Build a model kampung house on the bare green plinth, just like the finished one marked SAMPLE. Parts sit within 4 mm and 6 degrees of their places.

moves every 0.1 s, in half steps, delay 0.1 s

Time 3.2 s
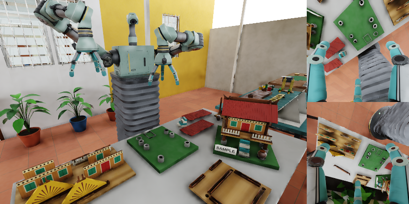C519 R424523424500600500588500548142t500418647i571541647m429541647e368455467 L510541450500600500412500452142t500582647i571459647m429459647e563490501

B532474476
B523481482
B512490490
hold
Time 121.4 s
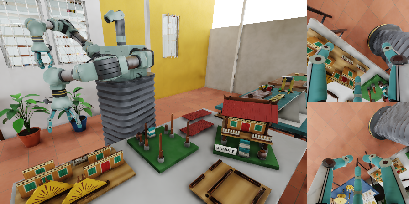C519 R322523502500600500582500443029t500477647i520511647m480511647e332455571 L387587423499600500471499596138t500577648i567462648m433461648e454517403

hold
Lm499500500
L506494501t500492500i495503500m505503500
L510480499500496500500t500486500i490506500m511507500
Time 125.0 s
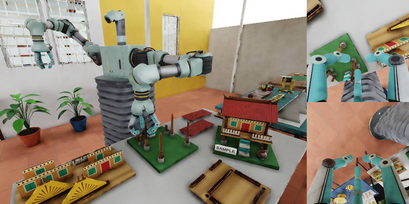C519 R322523502500600500582500443029t500477647i520511647m480511647e332455571 L488583392499600500426500433041t500529633i524486633m475486632e552516422

L577498479500456498500
L577498479500456498500
L577496479500458500500
L575496479498458500500
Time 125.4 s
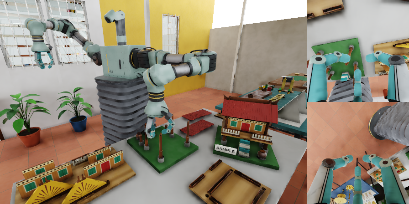C519 R322523502500600500582500443029t500477647i520511647m480511647e332455571 L502583387500600501448500415041t500529633i524486633m475486632e559514429

L575498479498456500500
L575498479500456498500
L577498479500456500500
L575496479500458500500
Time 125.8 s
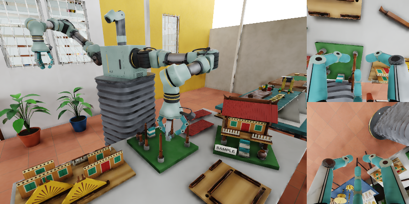C519 R322523502500600500582500443029t500477647i520511647m480511647e332455571 L516583383499600500474500404041t500529633i524486633m475486632e563513435

L577498481500458500500
L575498481500458498500
L577498481500456498500
L575496479498456498500
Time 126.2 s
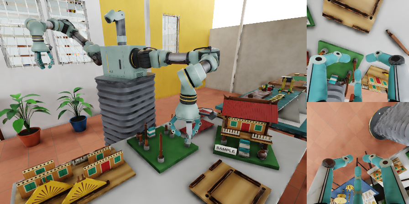C519 R322523501500600500582500443029t500477647i520511647m480511647e332455571 L530583379499600501501501400041t500529633i524486633m475486632e566511438

L575496479498456500500
L575498479498456500500
L575502481500456500500e500508498
L575510479500458498500
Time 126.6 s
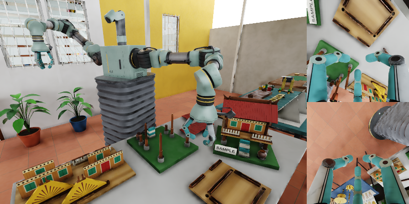C519 R322523501500600500582500443029t500477647i520511647m480511647e332455571 L544583374499600500529500404041t500529633i524486633m475486632e567511440

L573526480500458500500
L569554480498462498500
L558582485498466500500
L539606491498476498500
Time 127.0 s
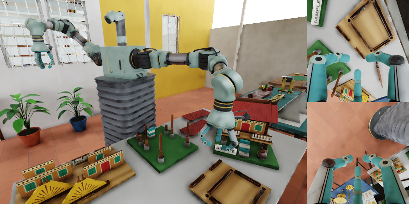C519 R322523501500600500582500443029t500477647i520511647m480511647e332455571 L558588370499600500554501416041t500529633i524486633m475486632e566513438

L523614497500486500500
L510606501
L504588502
L500564502e473520471
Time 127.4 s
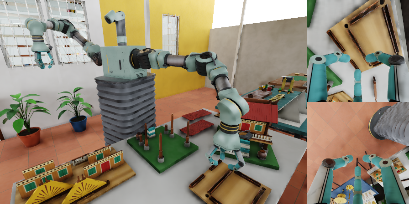C519 R322523501500600500582500443029t500477647i520511647m480511647e332455571 L564609368499600501563501422041t500529633i525486633m475486632e560518431

L500544502e477514477
L500522502
L498512504
L500502504
